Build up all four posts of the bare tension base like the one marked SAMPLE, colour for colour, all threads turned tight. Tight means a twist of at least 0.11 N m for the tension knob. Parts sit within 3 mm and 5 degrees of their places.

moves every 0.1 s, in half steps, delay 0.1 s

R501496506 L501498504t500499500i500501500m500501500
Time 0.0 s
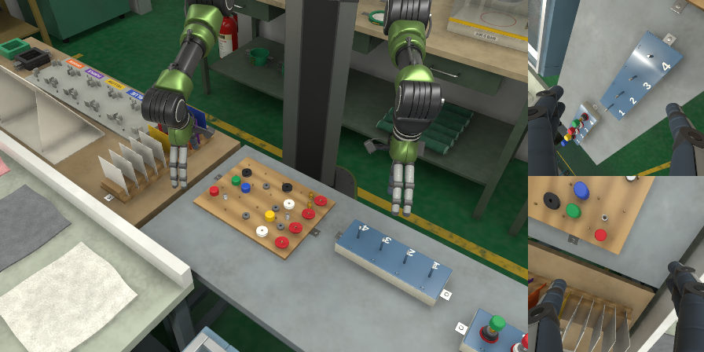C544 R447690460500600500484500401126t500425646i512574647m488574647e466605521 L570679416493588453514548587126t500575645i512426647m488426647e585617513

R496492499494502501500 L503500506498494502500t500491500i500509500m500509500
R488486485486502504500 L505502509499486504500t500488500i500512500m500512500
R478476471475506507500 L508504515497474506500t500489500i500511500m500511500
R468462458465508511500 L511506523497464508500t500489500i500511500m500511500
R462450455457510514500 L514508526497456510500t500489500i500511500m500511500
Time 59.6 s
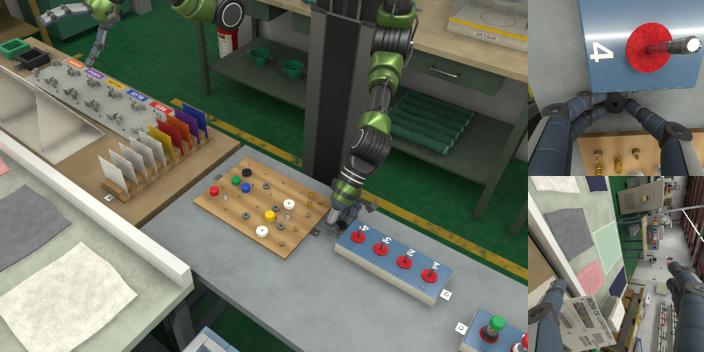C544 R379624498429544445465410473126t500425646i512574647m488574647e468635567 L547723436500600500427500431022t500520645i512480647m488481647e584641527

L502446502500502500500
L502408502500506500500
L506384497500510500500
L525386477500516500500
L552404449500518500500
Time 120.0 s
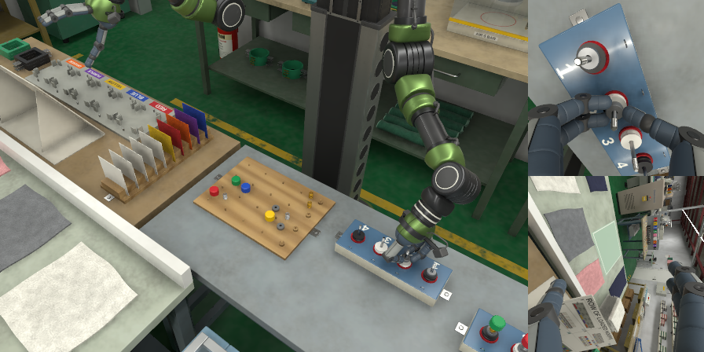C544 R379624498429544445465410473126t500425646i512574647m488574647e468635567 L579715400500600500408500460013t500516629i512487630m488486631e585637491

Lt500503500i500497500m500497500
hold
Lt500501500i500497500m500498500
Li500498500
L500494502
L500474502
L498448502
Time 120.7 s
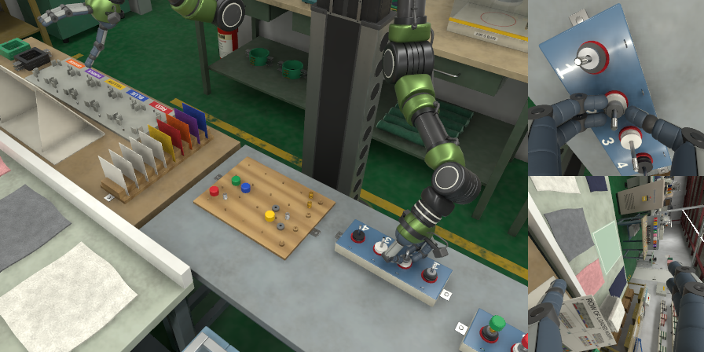C544 R379624498429544445465410473126t500425646i512574647m488574647e468635567 L579715400500600500409500460019t500519629i512482631m488482631e585637491

L487418510
L470404520500498500500
L439426542500496500500
L409460560500494500500
L386494571502494500500
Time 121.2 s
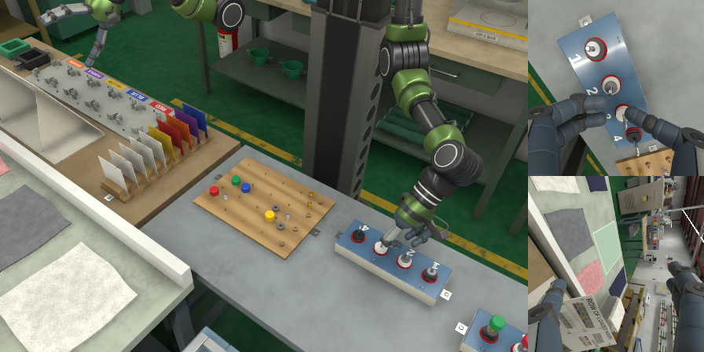C544 R379624498429544445465410473126t500425646i512574647m488574647e468635567 L573701404500600500409500458019t500519629i512482631m488482631e583639499

L379512574500494500500
L379522576500494502500
L379526576500494502500
L379526576500494502500
L379526576500494502500
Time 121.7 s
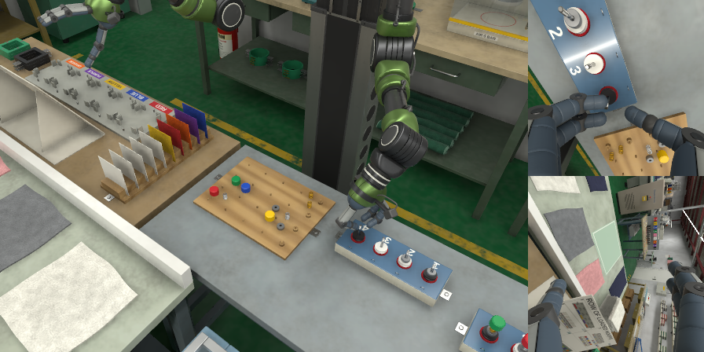C544 R379624498429544445465410473126t500425646i512574647m488574647e468635567 L548704418501600500411501455019t500519629i512482631m488482631e580641512

L379526576500494502500
L381526576500494502500
L386526571
L396526566500496502500
L413526556
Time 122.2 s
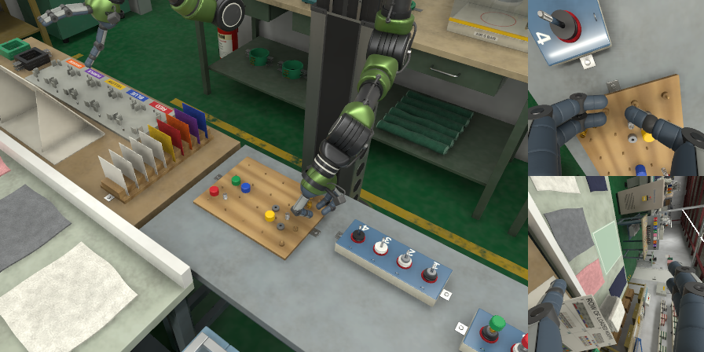C544 R379624498429544445465410473126t500425646i512574647m488574647e468635567 L524709433501600500413501451019t500519629i512482631m488482631e580641517

L429524546
L450522535
L467518523
L482514514
L491508507
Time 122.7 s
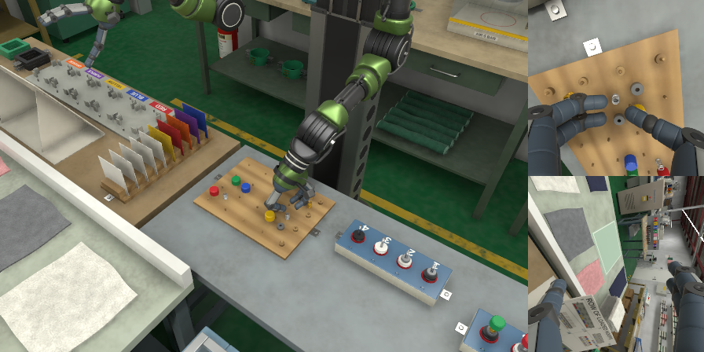C544 R379624498429544445465410473126t500425646i512574647m488574647e468635567 L512714441500600500413500450019t500519629i512482631m488482631e579641516

L498504502498498500500
hold
L502500502
L502500502500500500500
hold
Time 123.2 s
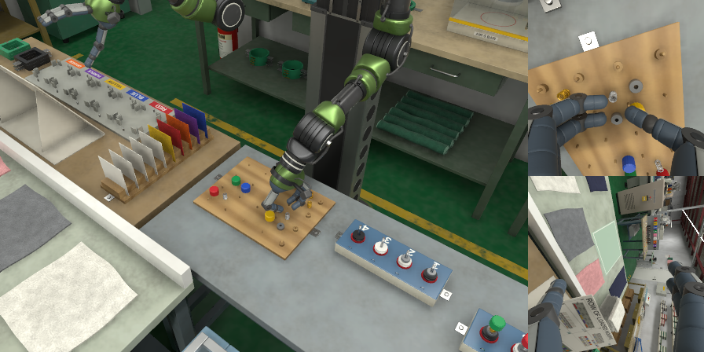C544 R379624498429544445465410473126t500425646i512574647m488574647e468635567 L511715441500600500414500450019t500519629i512482631m488482631e579641516

hold
L502522500t500499500i500501500m500501500
L502544500t500498499i500502499m500502499
L502552502t500499500i500501500m500501500
L502544500t500498499i500501499m500502499
Lt500499500i500501500m500501500
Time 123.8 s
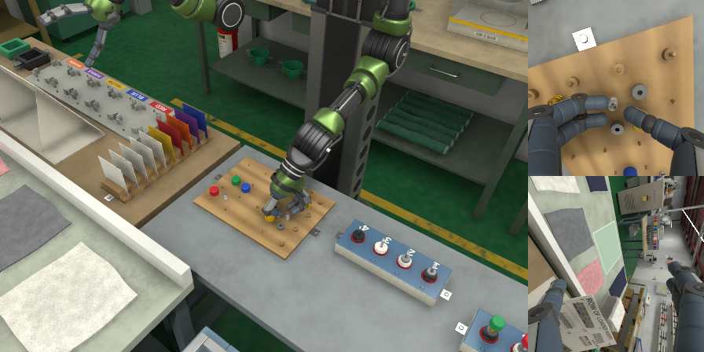C544 R379624498429544445465410473126t500425646i512574647m488574647e468635567 L511722441500600500414500450017t500517629i512483630m488484630e578641515

L502512502t500499500
Lt500499500i500501500m500501500
hold
Lt500499500i500501500m500501500
hold
Lt500500501
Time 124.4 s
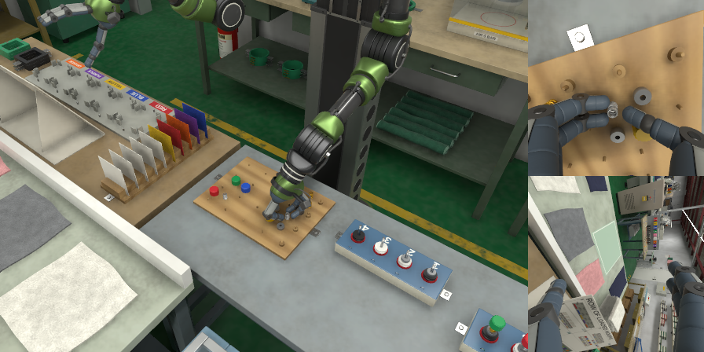C544 R379624498429544445465410473126t500425646i512574647m488574647e468635567 L511724441500600500414500450014t500516630i512485631m488485630e577641515

Li500500501
L502500500
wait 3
Lt500495500i500505500m500504501
hold
Lt500495500i500505500m500505500
Lt500495500i500506500m500505500
Lt500495500i500505500m500505500
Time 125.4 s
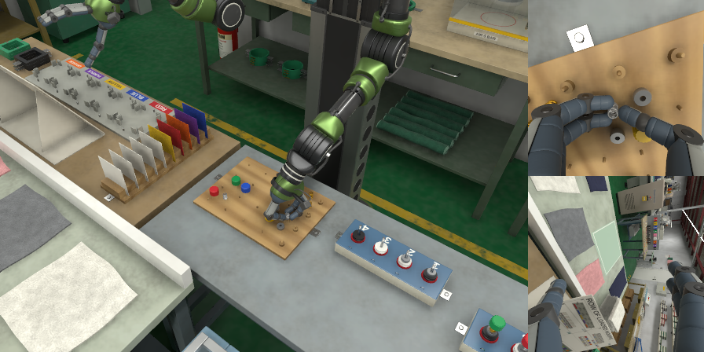C544 R379624498429544445465410473126t500425646i512574647m488574647e468635567 L511724441500600500414500450003t500510630i512490631m488490631e577641514

Lt500500499i500506500m500500499
Lt500498498i500501498m500502498
Lt500497497m500503498
L502486500
L502462500i500501500
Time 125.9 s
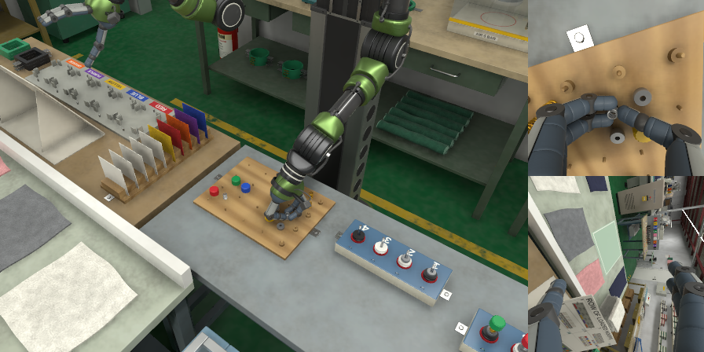C544 R379624498429544445465410473126t500425646i512574647m488574647e468635567 L511723441500600500414500450001t500509629i512492630m488491631e577641514

L515434492t500497499
L538414479500502500500
L565414459
L591432444500504500500
L608456433500506500500
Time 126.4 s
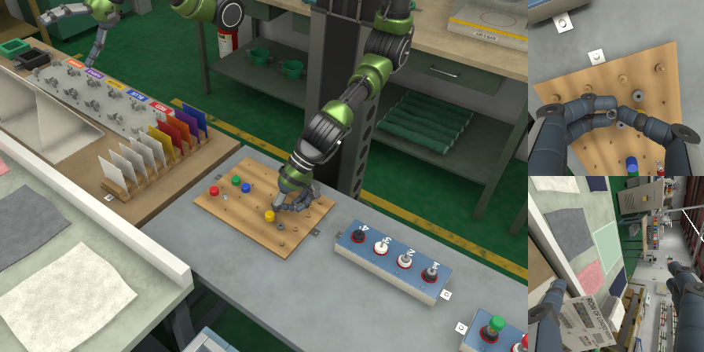C544 R379624498429544445465410473126t500425646i512574647m488574647e468635567 L519709435500600500413500451000t500508629i512492631m488491631e580641517

L618474428
L621482424500506500500
L621486424
L621486424500506498500
L621486424500506498500
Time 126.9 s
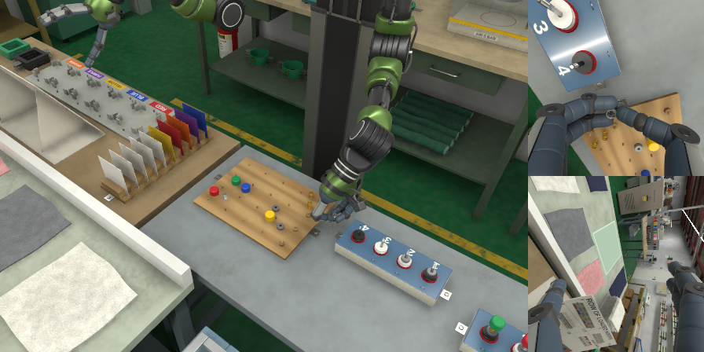C544 R379624498429544445465410473126t500425646i512574647m488574647e468635567 L543705420499600500411500454000t500508629i512493631m488491631e580641512

L621486426500506498500
L623486425500506500500
L621486426
L621486424500506500500
L617488426
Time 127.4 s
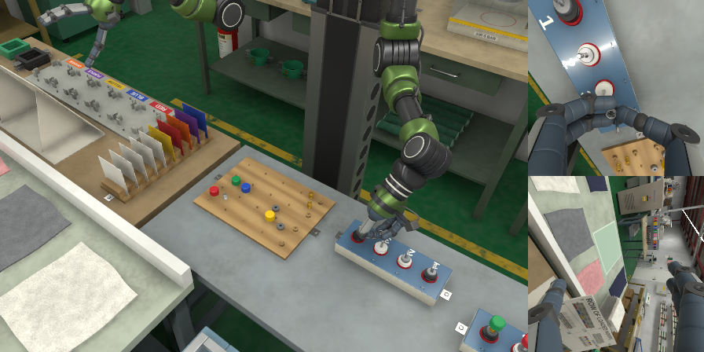C544 R379624498429544445465410473126t500425646i512574647m488574647e468635567 L567703405499600500409499458000t500508629i512493631m488491631e582639499

L610488431500504498500
L597492441500504498500
L582496451
L564502463t500499500i500501499m500504498
L545506476
